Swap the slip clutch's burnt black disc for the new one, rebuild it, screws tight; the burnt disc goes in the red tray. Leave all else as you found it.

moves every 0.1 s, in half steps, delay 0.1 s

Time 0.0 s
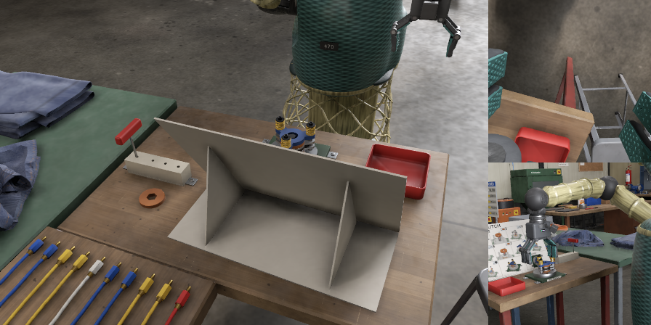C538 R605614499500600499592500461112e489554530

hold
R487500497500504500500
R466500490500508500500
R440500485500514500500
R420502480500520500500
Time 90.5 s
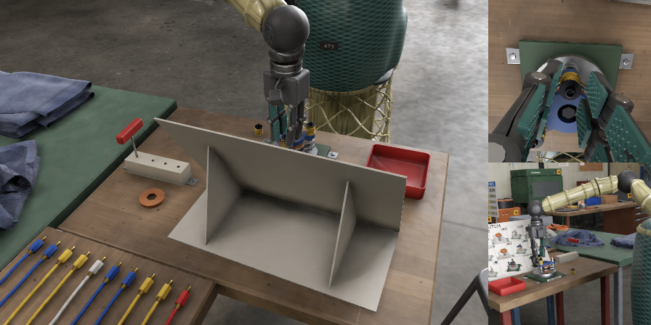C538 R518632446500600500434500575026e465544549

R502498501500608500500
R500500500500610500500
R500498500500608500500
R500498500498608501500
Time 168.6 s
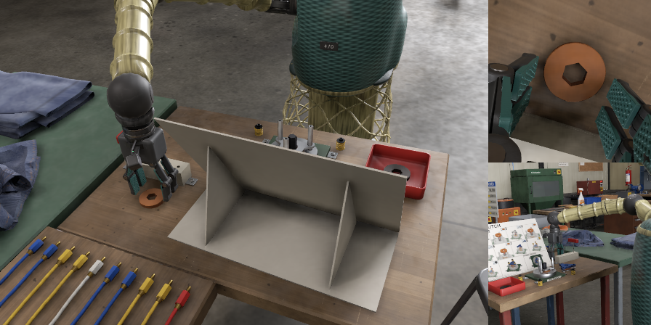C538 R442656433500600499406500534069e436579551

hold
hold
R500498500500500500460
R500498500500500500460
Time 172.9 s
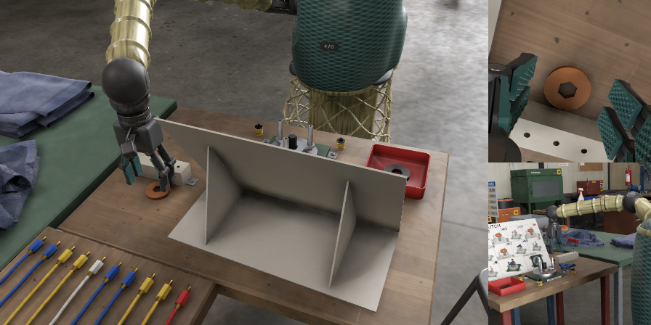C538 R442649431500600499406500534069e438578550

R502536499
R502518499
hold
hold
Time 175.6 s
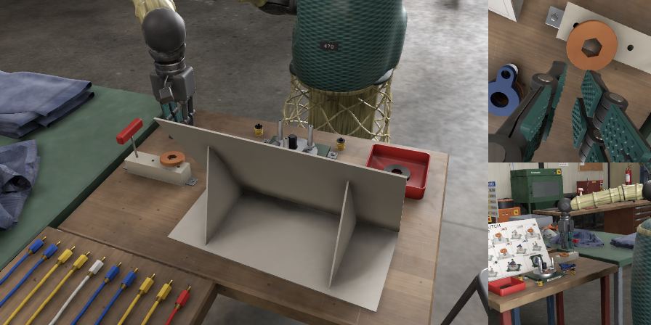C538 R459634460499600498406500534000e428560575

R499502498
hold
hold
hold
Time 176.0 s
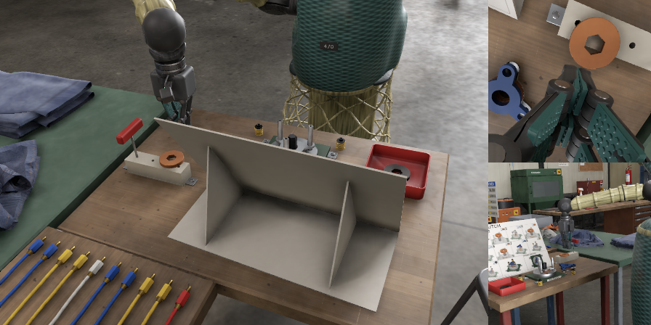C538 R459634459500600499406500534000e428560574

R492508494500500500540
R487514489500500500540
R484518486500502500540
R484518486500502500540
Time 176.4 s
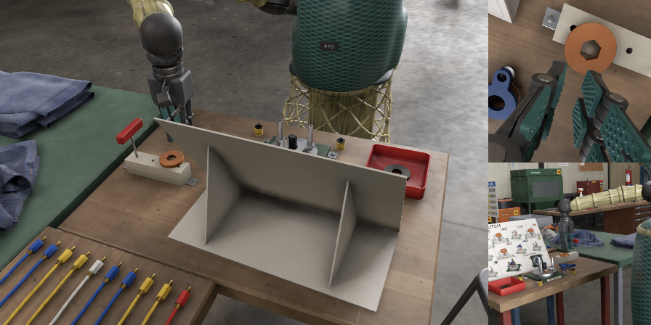C538 R456637457500600499406500535044e428562573

R484518488500500500531
R484520488
R487522491
R494526493
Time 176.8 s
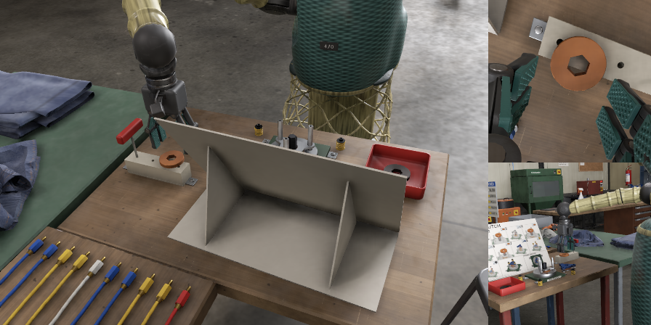C538 R453641455500600499406501535070e428565571

R497528497
R500526500
R501516502
hold
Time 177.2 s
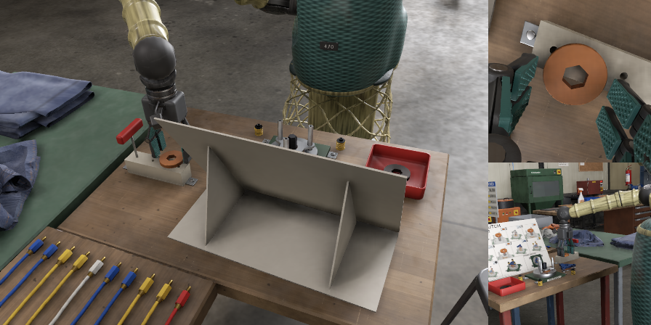C538 R452647454500600499406500535070e427567570

R502498499
R502498499500502500460
R502498499500502500460
R500500500500500500460
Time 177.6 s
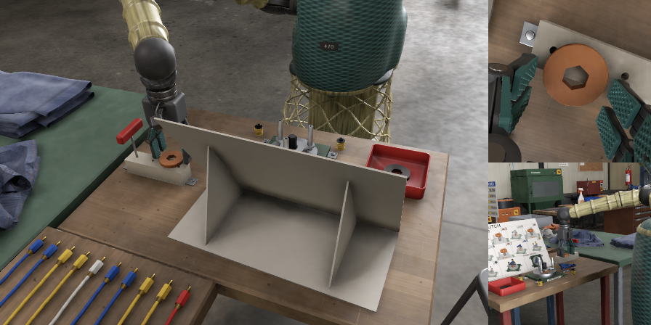C538 R453646454500600499406500535058e427567570

R500500500500500500460
R500500500500500500490
R502500499500500500490
R502500499500500500490
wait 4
R502484501
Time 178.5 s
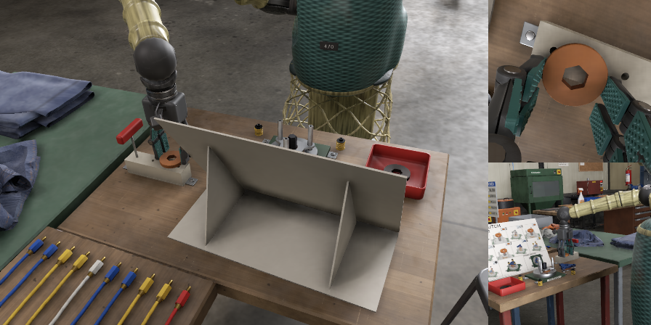C538 R453646454500600499406500535056e427567570

R507470502500498500500
R520466505500492500500
R537474507500486500500
R552478507500480500500
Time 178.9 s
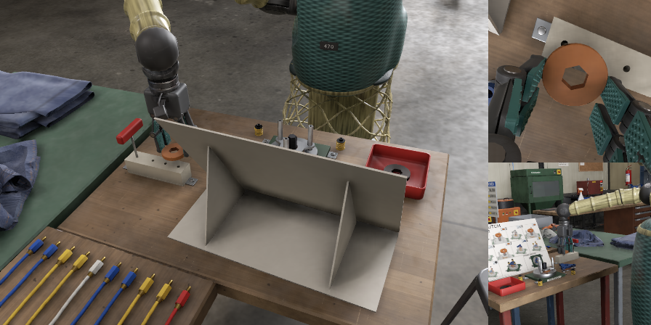C538 R458640455500600499404501528056e428564570

R560478508500476500500
R563480512500476500500
R565480511500476500500
R563482512502476499500
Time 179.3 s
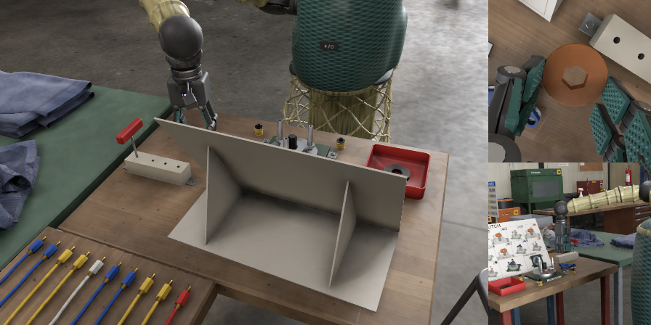C538 R470636457500600498401500512056e431561570

R563482512502476499500
R563482510500476500500
R565480509500476500500
R567482509500474500500
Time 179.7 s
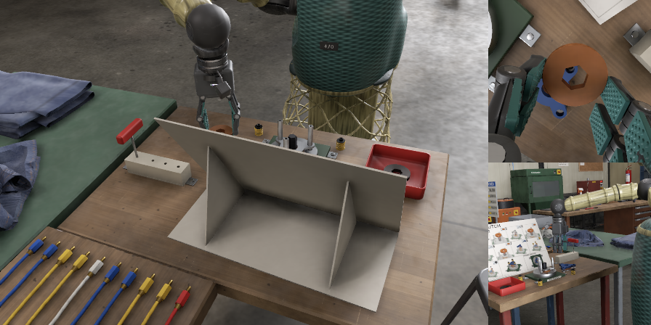C538 R484632460500600499400500493056e434558567

R566486507500472500500
R565490503501472498500
R566494501501472498500
R568498498500470500500
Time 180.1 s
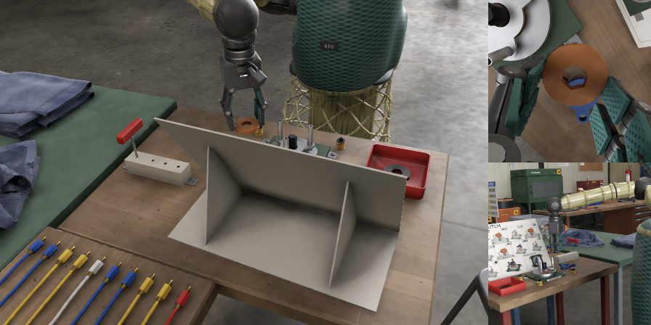C538 R499630461500600499404500472056e439557563

R568498498500468500500
R567500496500468500500
R565500495500468500500
R557500497500472500500
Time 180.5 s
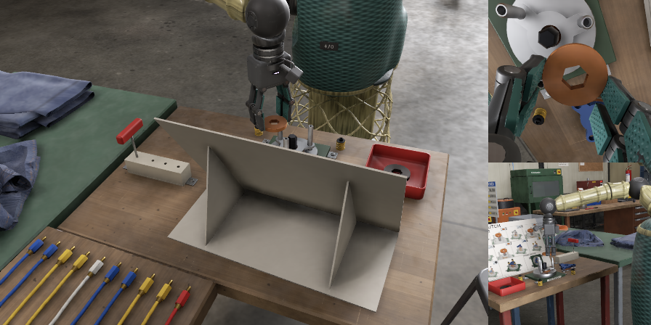C538 R514630460500600499414499449056e445557556

R545500498499480498500
R525500499499488498500
R508500500
hold
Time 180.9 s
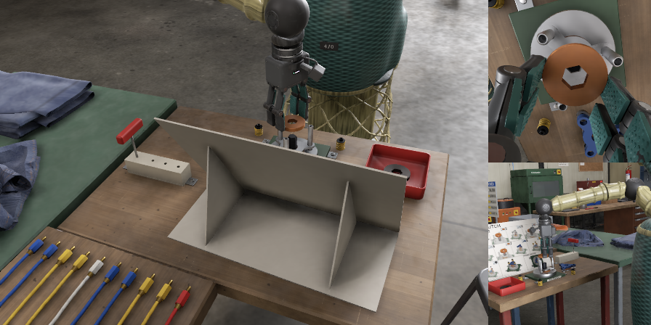C538 R520630459500600499420500441056e447557554

hold
R500516500500502500500
R498534501
R498544501500502500500
R500546500
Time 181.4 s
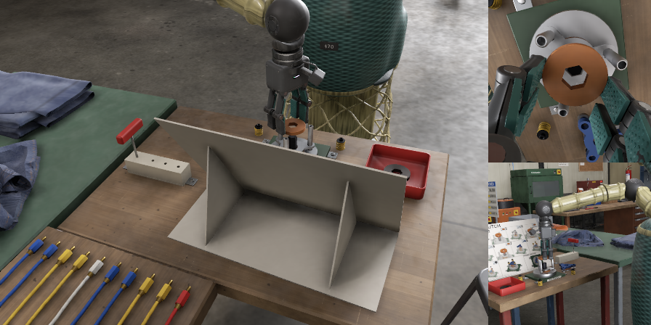C538 R520635459500600499419500441056e447559553

R502538499
R500530500
R501526502
R501524502
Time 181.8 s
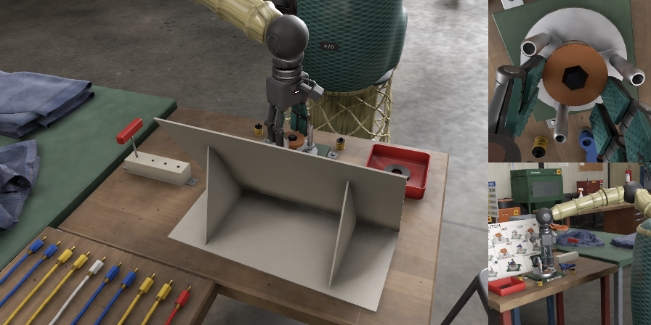C538 R520643459500600499419500442056e446562551

R500514500
R500504500
hold
hold
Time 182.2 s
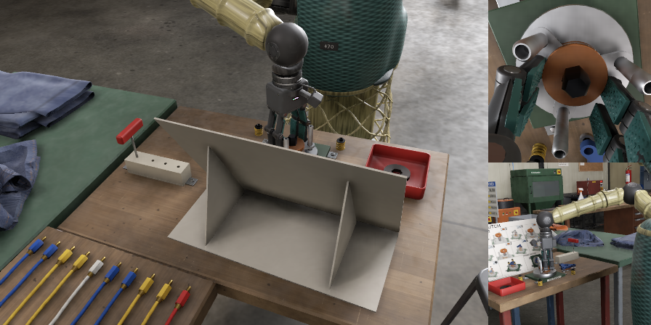C538 R520645460500600499419500442056e446563551

R500500500500500500512
hold
hold
hold
hold
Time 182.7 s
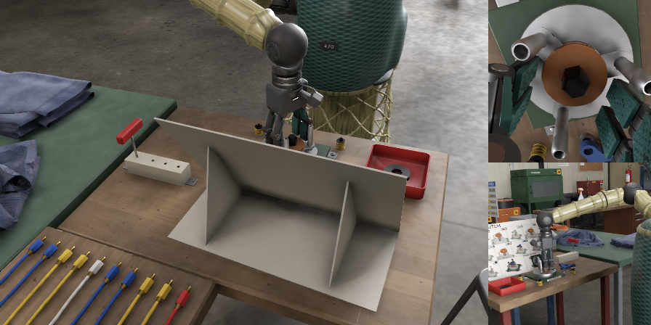C538 R520645459500600499419500442068e446563551

hold
R502482499
R500460500
R500436500
R494428502500498500500
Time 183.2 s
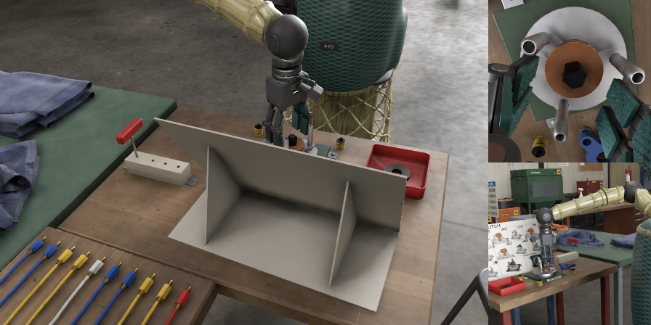C538 R519637459500600499419500442068e446560552

R465442508500484500500
R433468512500470500537
R411490516500464500500
R407502517501462502500
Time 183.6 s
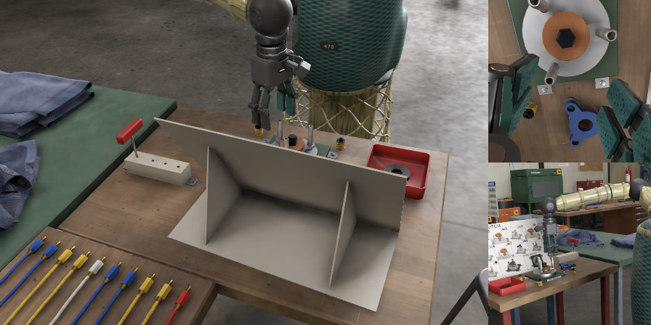C538 R506629462501600499431499428082e439560560

R415520517501462502500e446538538
R423538515500464500500
R435554512502472499500
R451556509502480501500
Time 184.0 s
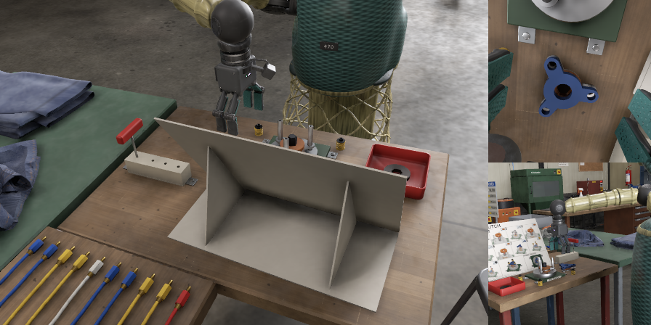C538 R489637465501600499452500412105e428569568

R469546506501486502500
R478534504500490500500
R488518503
hold
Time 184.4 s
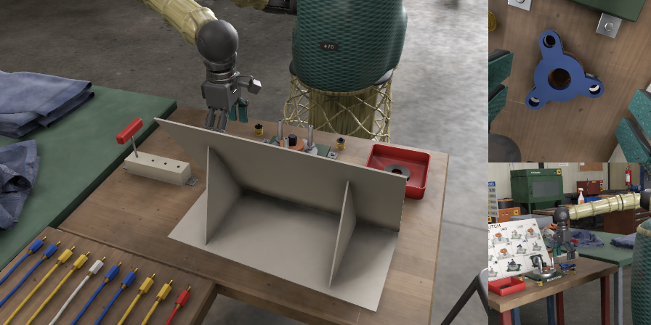C538 R484645466501600500460500409105e425573569

hold
hold
hold
R500516500498500501488
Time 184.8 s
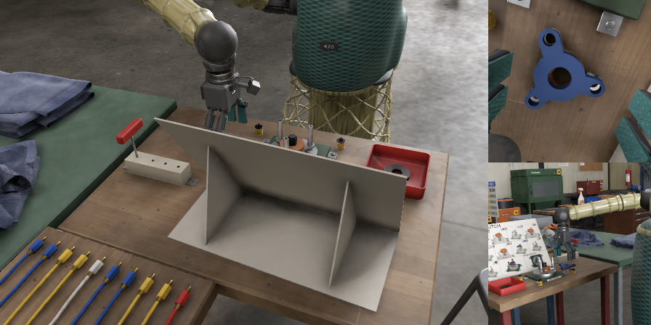C538 R484644466501600500459500409105e425573569

R500534500
R500546500
R500546500500502500500
R500540500
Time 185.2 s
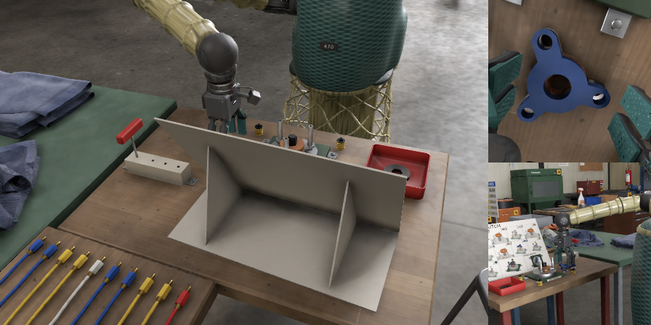C538 R484655466500600499459499409093e424576568

R500530500
R500518500
hold
hold
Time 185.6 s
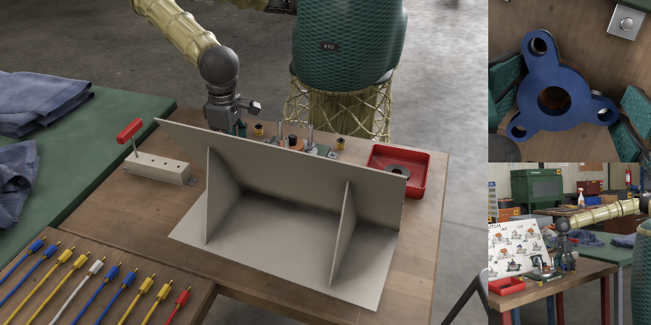C538 R484658466500600499459499409093e423578568

R502500501500500500460
R500500500500500500460
R500500500500500500460
R500500500500500500460
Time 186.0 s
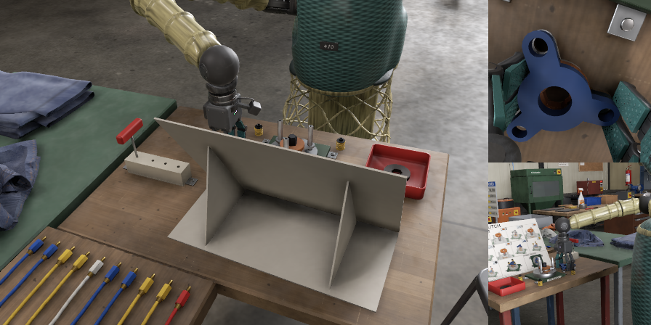C538 R484658466500600499459499409080e423578568

R502500499500500500490
R502500499500500500490
R502500499500500500490
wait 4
R502480499
R502458499
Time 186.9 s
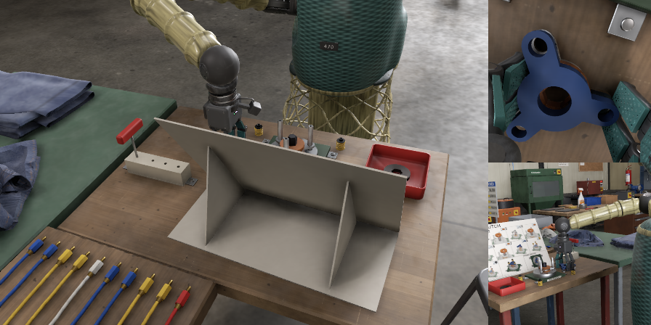C538 R484657466500600499459499409080e424577568

R508440498
R514434496
R519436493
R523440492
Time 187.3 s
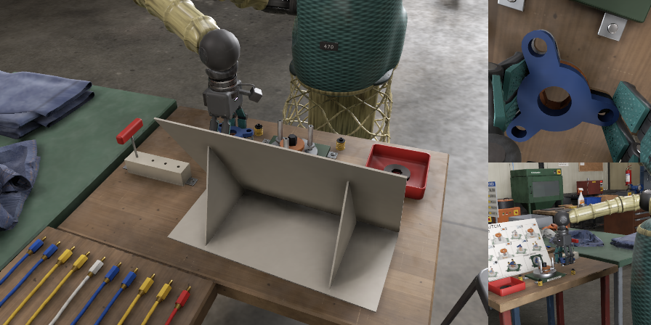C538 R486645466500600499459499409080e426572568

R528442490
R534446489
R542456487
R552468484500498500500
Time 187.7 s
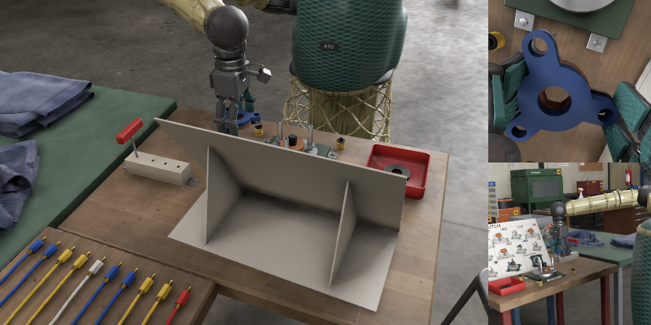C538 R492634463500600499459499409080e431566565

R557482480e530496465
R559490480e531498462
R559498480
R561498481
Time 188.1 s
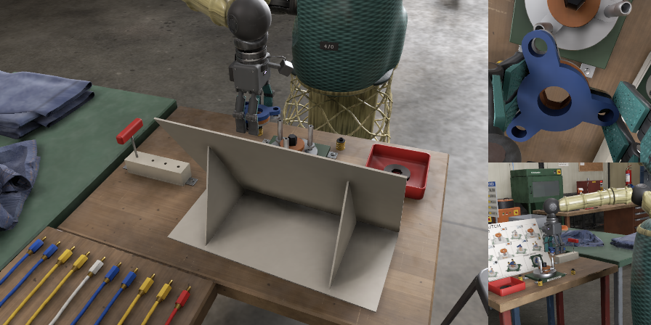C538 R504631459500600499459499409080e438565557

R561498481
R557498480
R548500485
R536502488
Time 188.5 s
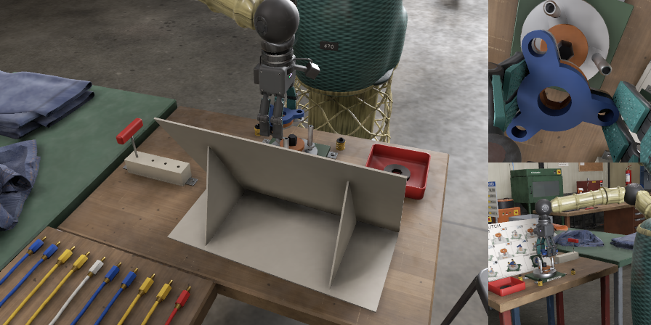C538 R518631454500600499459499409080e446564550

R519500495
R508498498
hold
hold
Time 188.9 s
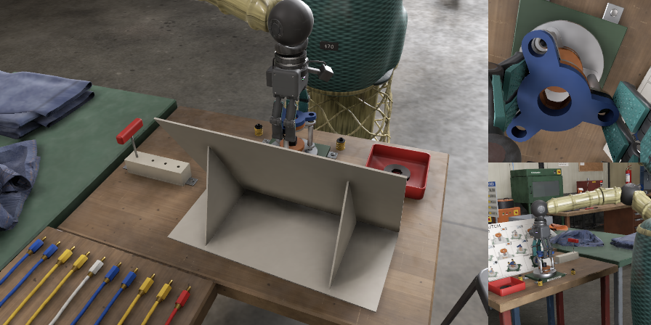C538 R521632453500600499459499409080e448564548

hold
hold
R499496502
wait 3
R502504499500498500500
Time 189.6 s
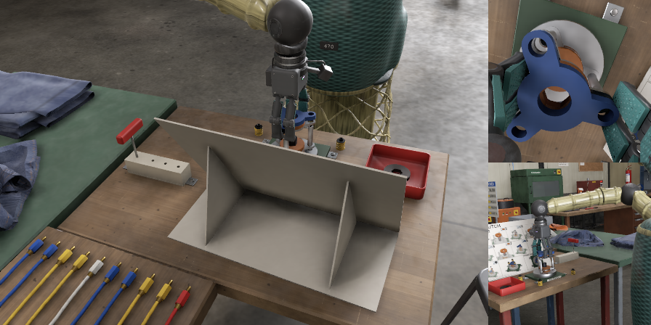C538 R521631453500600499459499409080e448564548

R502512499
R502516499
R501514502
R501518502
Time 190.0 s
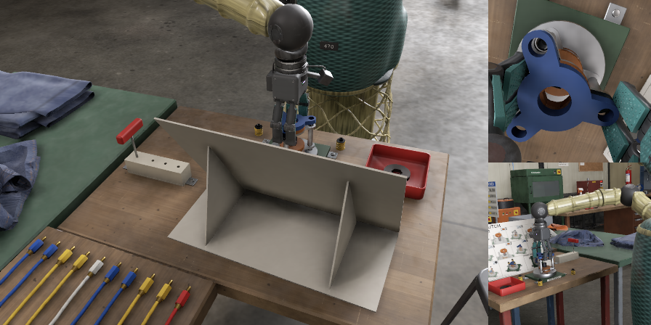C538 R521635453500600499460499408080e447565548

R500522500
R500526500
R501526502
R501526502
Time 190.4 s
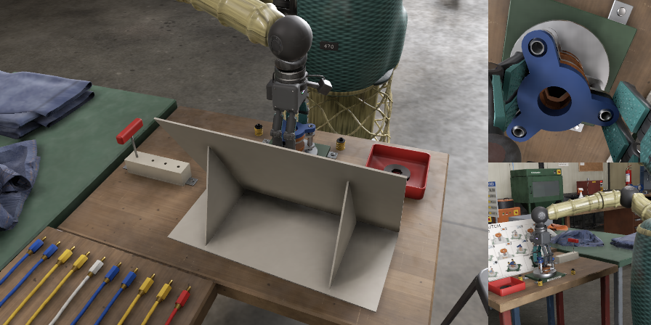C538 R521641453500600499460499408080e447568547

R501522502
R501512502
hold
R500500500
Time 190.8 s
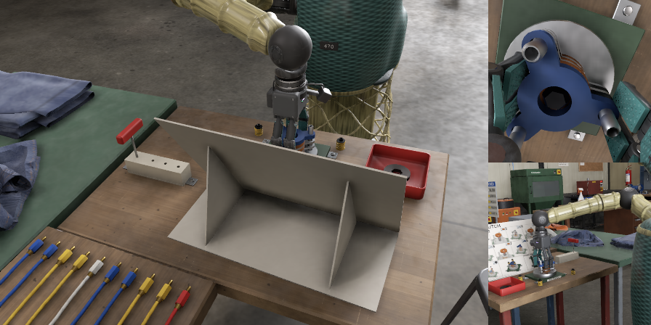C538 R521644453500600499460499408080e447569546

hold
R500496500
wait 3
R501500502500500500514
hold
hold
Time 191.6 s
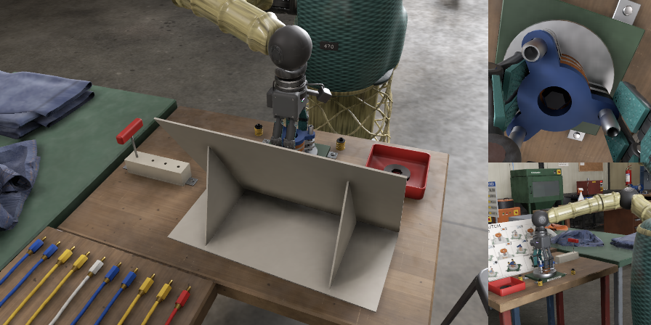C538 R521644453500600499460499408091e446569546

hold
hold
hold
R502480499
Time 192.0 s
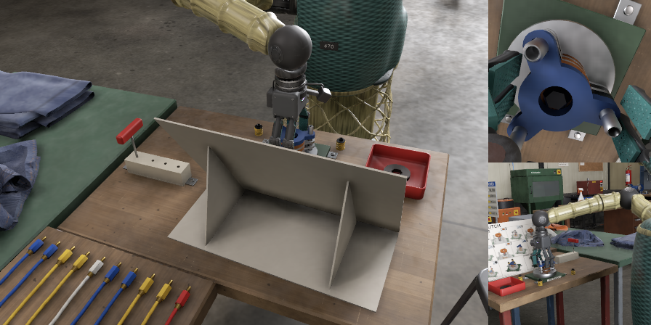C538 R521645454500600499460499408094e446569546

R504458501
R517438508500508500500
R535432515500516500460
R558448524501528502460
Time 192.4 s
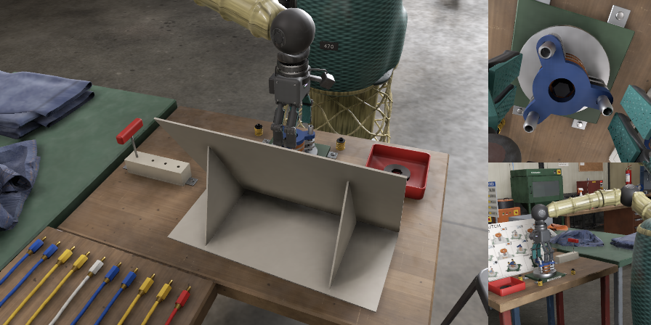C538 R526631456500600499452499412085e449563548

R580474534502538501460
R589500536502542499471
R586518535500540500500
R573538532500534500500
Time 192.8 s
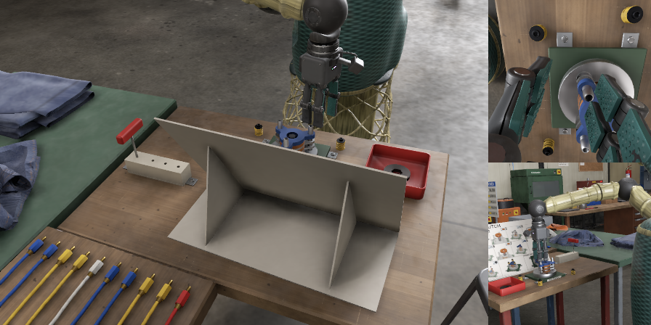C538 R545632463499600499428499431046e458555546

R559552525500528500500
R540548516499520498500
R526534512499512498500
R512516507
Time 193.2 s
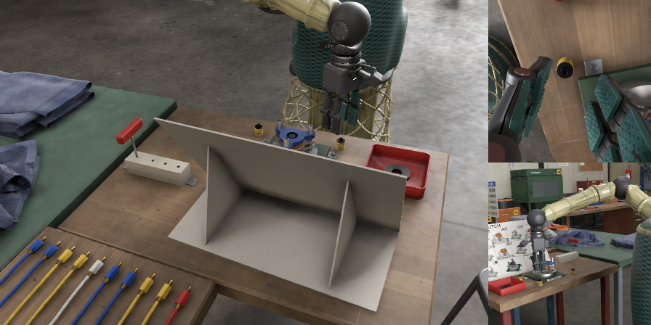C538 R553641467500600499419499441046e464555542

hold
hold
R500500500
hold
hold
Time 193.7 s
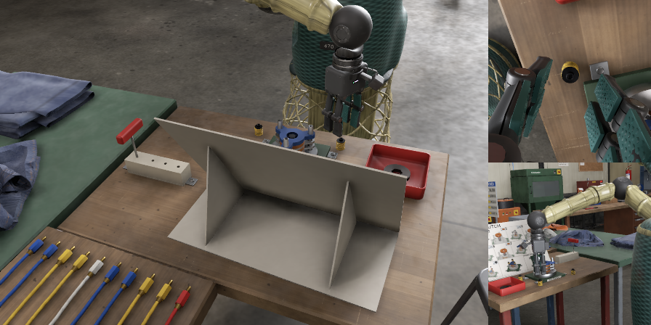C538 R553642467500600499419499441046e464555542

R499514498500500500487
R501530498
R501540498
R501542498
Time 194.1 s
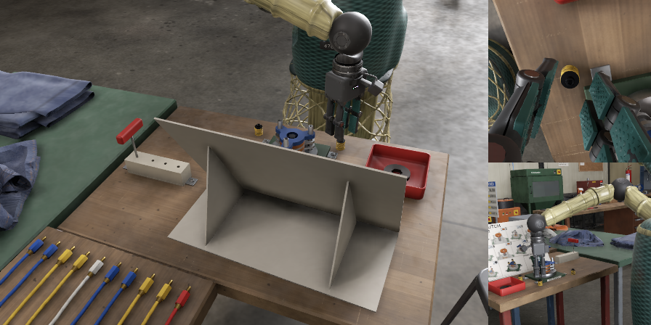C538 R553647466500600499419499441033e464557540

R500536500
R500528500
R500516500
hold
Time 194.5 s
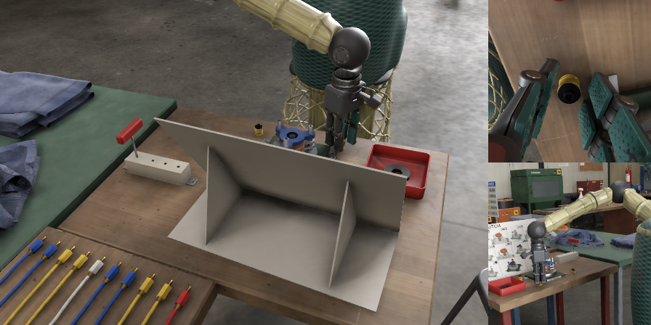C538 R553653466500600499419499441033e464560538

hold
R500500500500500500468
hold
hold
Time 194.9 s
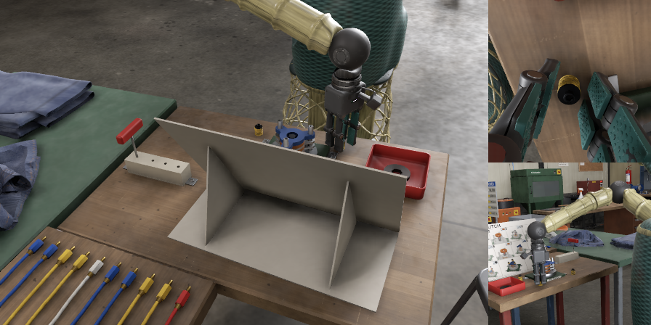C538 R553653466500600499419499441018e464560538

hold
hold
hold
R500480500500498500500
R498456499500490500500
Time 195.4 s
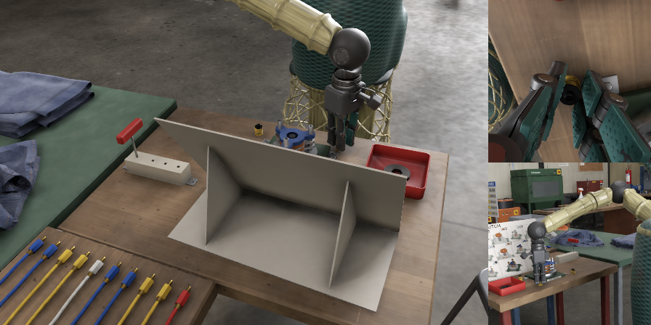C538 R553652466500600499420499440018e464559539

R493442496500464500500
R486440493502436499500
R479450491502416499500
R477458490500406500500
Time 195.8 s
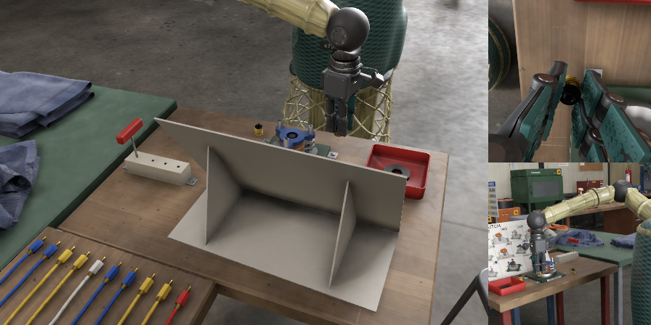C538 R550639465500600499453500412018e460560541

R476460488500402500500
R476460488501400502500
R477464490501402502500
R477466490500404500500
